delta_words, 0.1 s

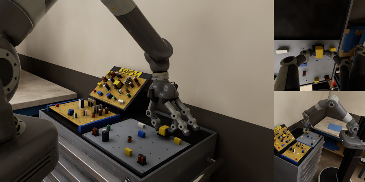R 122 333 746, 15 98 -15, 70 -21 -69, 37, tips 0 -32 176, 30 114 166, 0 28 177, -30 114 166. Base. Camera 378, 1 26 97, 100 -5 0

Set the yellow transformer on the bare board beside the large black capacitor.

R left 15 up 28 away 8 ccw 4 close 15t500512496i500492505m500482495r500492505 B500500500
